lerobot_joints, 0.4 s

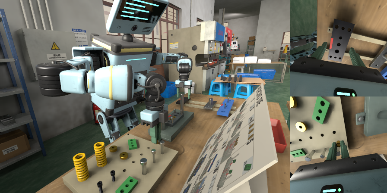R joints 105 52 -93 102 85 -84 46, 490 -279 73, 1 -1 -100, -9 100 -1, 14. L joints 97 77 -94 140 76 -82 -20, 303 308 56, 0 0 -100, 100 9 0, 72. Torso joints 461. Base. Camera 784 -653 377, -64 71 -28, 75 66 -6
{"right_j1.pos": 104.6, "right_j2.pos": 51.8, "right_j3.pos": -93.1, "right_j4.pos": 102.4, "right_j5.pos": 84.7, "right_j6.pos": -83.9, "right_j7.pos": 46.0, "right_grip.pos": 13, "left_j1.pos": 97.0, "left_j2.pos": 76.6, "left_j3.pos": -93.8, "left_j4.pos": 140.3, "left_j5.pos": 75.6, "left_j6.pos": -82.2, "left_j7.pos": -20.2, "left_grip.pos": 65, "t1.pos": 460.8, "forward.pos": 0.0, "left.pos": 0.0, "turn_left.pos": 0.0}

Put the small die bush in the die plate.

{"right_j1.pos": 112.4, "right_j2.pos": 48.0, "right_j3.pos": -90.1, "right_j4.pos": 104.9, "right_j5.pos": 92.5, "right_j6.pos": -92.4, "right_j7.pos": 52.0, "right_grip.pos": 0, "left_j1.pos": 96.8, "left_j2.pos": 76.5, "left_j3.pos": -94.0, "left_j4.pos": 140.1, "left_j5.pos": 75.4, "left_j6.pos": -82.0, "left_j7.pos": -20.2, "left_grip.pos": 65, "t1.pos": 462.0, "forward.pos": -0.1, "left.pos": 0.0, "turn_left.pos": 0.0}
